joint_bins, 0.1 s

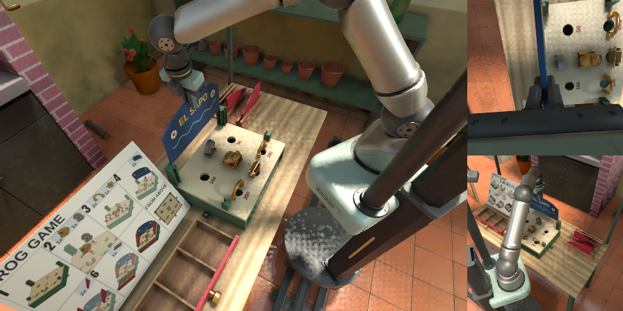R joints -44 37 19 77 -21 73 -57, 391 468 290, 10 -14 -99, -82 -57 0, 8. Torso joints 542. Base. Camera -174 614 752, 56 -28 -78, -46 -89 -1

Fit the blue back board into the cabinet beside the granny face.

128 128 128 128 128 127 128 1 128 128 128 128
